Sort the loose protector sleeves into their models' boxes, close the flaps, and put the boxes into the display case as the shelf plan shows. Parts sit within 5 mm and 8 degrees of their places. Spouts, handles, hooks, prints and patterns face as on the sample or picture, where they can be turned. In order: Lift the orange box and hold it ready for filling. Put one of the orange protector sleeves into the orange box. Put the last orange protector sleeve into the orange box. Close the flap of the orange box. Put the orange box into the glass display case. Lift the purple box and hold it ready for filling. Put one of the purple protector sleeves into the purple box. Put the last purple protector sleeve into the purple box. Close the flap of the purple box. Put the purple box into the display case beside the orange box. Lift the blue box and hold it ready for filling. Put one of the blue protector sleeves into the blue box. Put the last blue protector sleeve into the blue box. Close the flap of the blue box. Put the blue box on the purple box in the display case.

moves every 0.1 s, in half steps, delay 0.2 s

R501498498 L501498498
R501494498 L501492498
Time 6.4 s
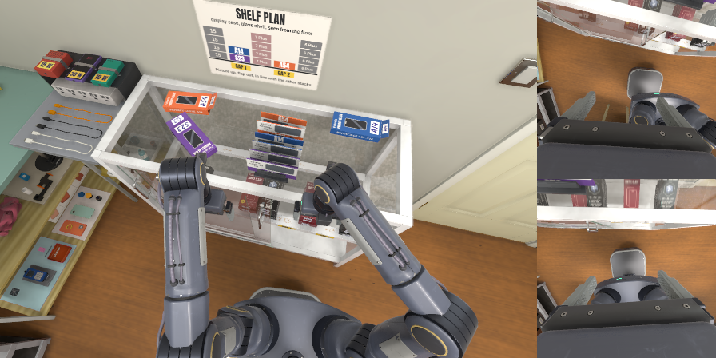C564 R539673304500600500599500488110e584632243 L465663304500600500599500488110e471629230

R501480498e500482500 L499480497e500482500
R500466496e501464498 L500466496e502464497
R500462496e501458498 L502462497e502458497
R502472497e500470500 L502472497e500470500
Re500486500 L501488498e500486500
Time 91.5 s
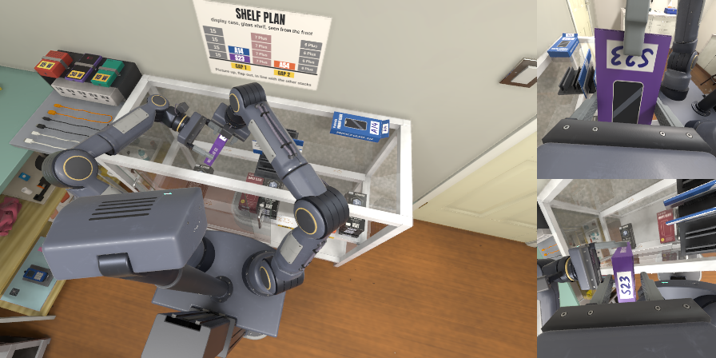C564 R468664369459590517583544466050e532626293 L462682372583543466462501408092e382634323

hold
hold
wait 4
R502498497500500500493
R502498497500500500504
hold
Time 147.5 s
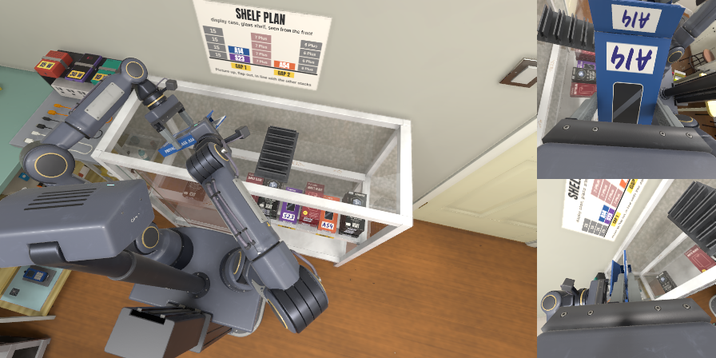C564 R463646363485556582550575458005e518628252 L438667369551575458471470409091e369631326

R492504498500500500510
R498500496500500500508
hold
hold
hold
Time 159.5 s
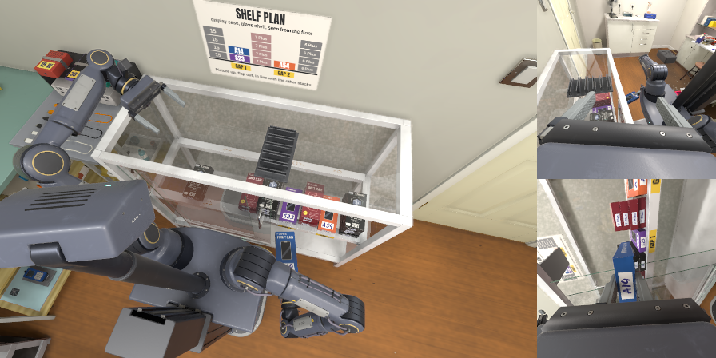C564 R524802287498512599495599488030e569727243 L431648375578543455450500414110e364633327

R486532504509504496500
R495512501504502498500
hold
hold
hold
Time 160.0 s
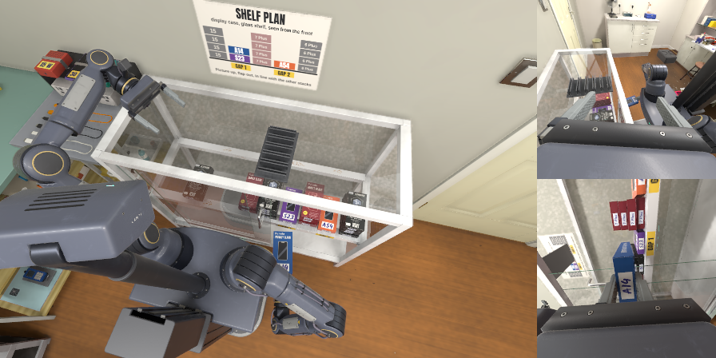C564 R520813288504500600500600500030e558746238 L431648375578543455450500414110e364633327

hold
R497500501 L498500499
L497500501
hold
R500498500
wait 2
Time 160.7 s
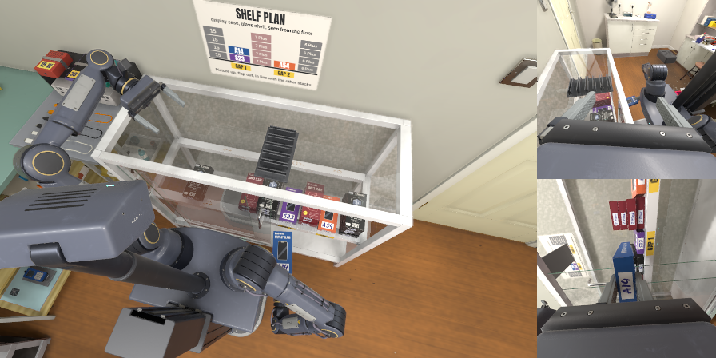C564 R520813288504500600500600500030e558746238 L431648375578543455450500414110e364633327

R498502511500504500500
R496506523500508500500
R495510541500512500500
R494514554500516500500
R494516566500518500500
R497514570500516500500e485534519
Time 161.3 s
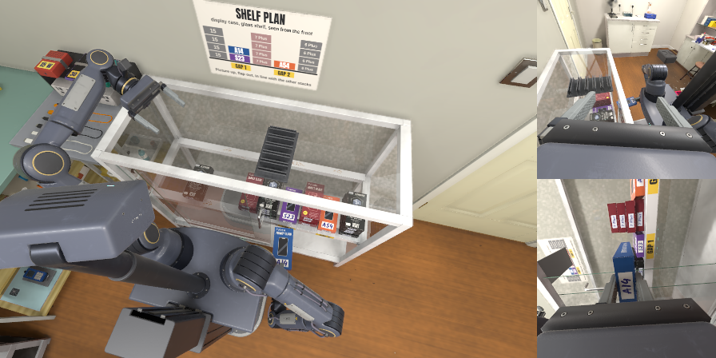C564 R519814295511501599500600499030e557748239 L431648375578543455450500414110e364633327

R505512575502512501500e495528529
R511510578500506500500e501522535
R514506580500504500500e507514536
R516504581
R518506580
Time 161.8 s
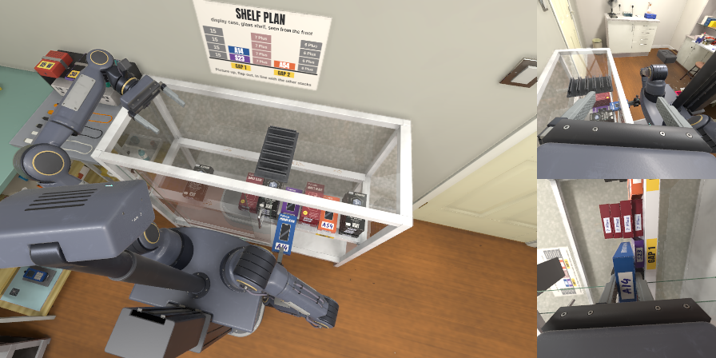C564 R520818315522500598500600500030e554756244 L431648375578543455450500414110e364633327

R519506576
R519504576
R516502572
R514502564
R515502555
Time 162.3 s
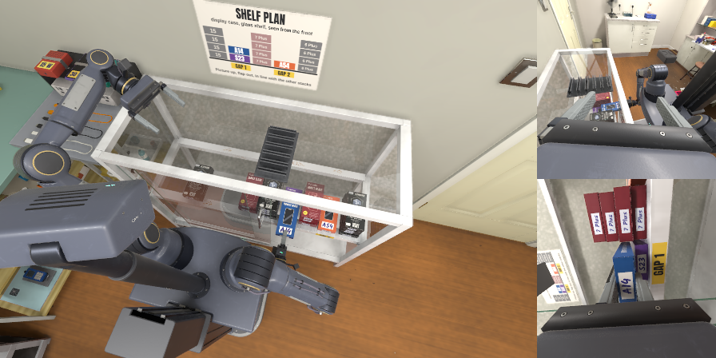C564 R525819336522500598500600500030e556759255 L431648375578543455450500414110e364633327

R511502537
R507502525
R501502510
R501502503501500498500
R499502497
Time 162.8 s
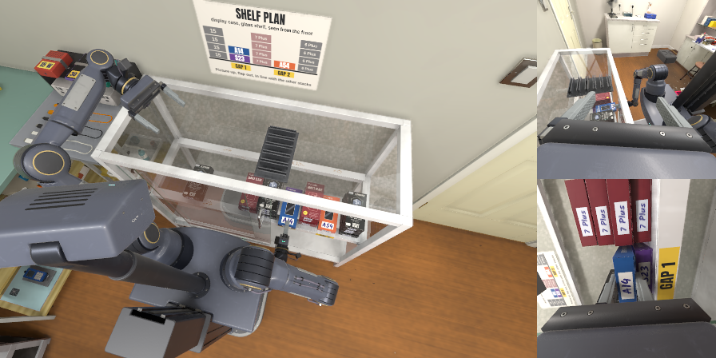C564 R528821347522501598499600500030e557760262 L431649375578543455450500414110e364633327

R499502497500500500513
hold
hold
hold
hold
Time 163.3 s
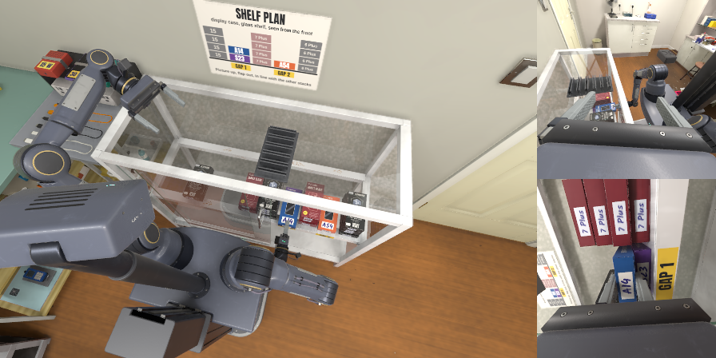C564 R528821347522500598500600500030e556761262 L431648375578543455450500414110e364633327

hold
R499498497
R497498489
R496498479
R492498465
R490500457
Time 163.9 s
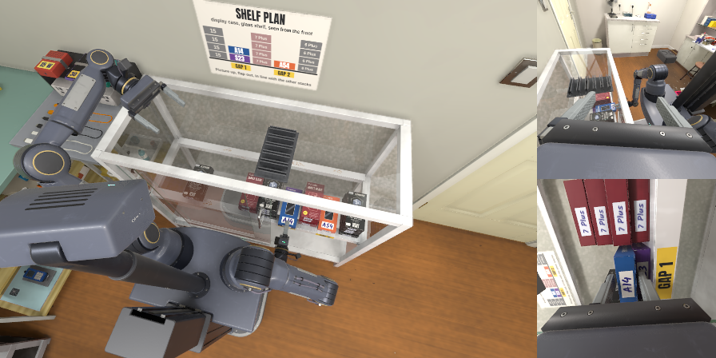C564 R528821346522501598500600500043e556761262 L431649375578543455450500414110e364633327

R492500463
R494498474
R496498486
R499500495
R499500497
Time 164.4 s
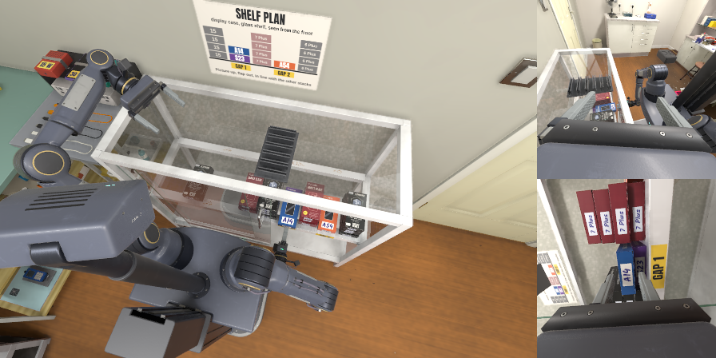C564 R526821337522501598500600500043e556760257 L431648375578543455450500414110e364633327

hold
hold
R498488499
R499478502
R500470507503500499500
R502470517
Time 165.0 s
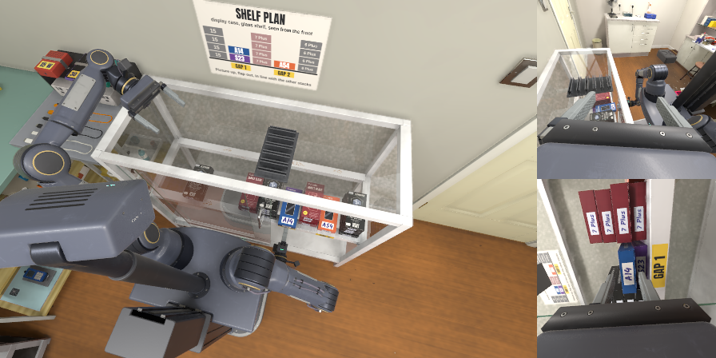C564 R526819337522501598500600499043e557759256 L431648375578543455450500414110e364633327

R504478525
R507486532
R508494535
R508498535
R506500529
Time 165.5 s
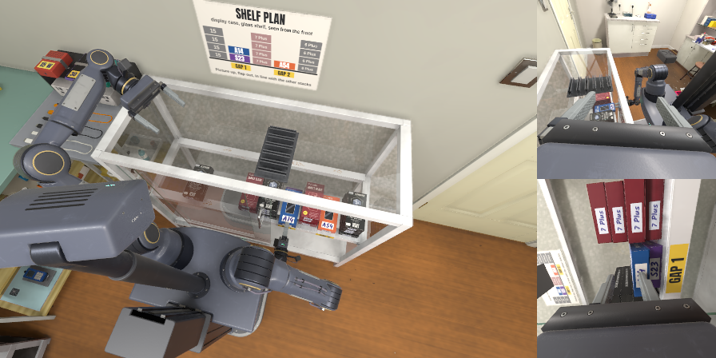C564 R527814343522499598500600501043e559757258 L431648375578543455450500414110e364633327

R505498519500502500500
R501498510
R500498500
R496496486
R494492471
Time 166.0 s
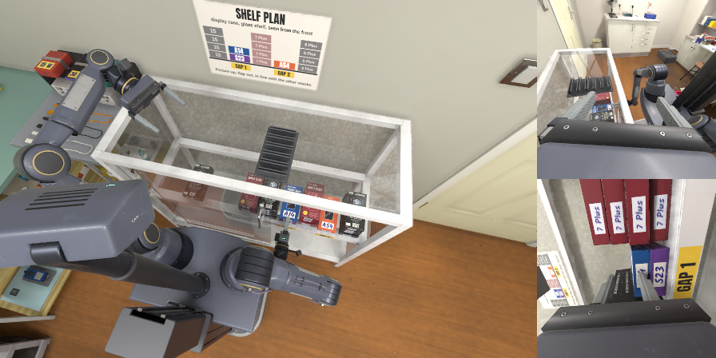C564 R528814349523499597500600501043e559758262 L431649375578543455450500414110e364633327

R488486445
R481482424
R482476420
R482472427
R486474444
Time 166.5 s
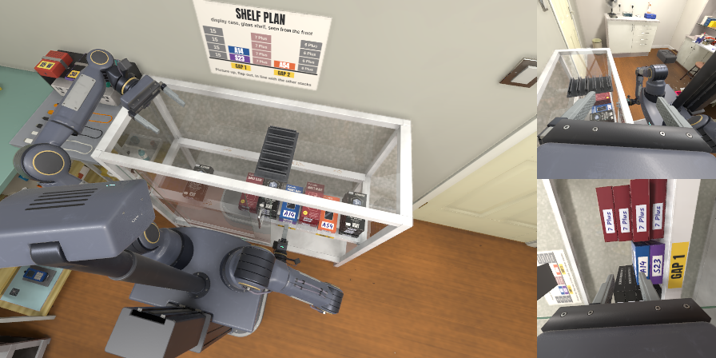C564 R525811337523500597500600500043e559755255 L431648375578543455450500414110e364633327

R491478460e506482485
R495484476e506488494
R497490489
R499496495
hold
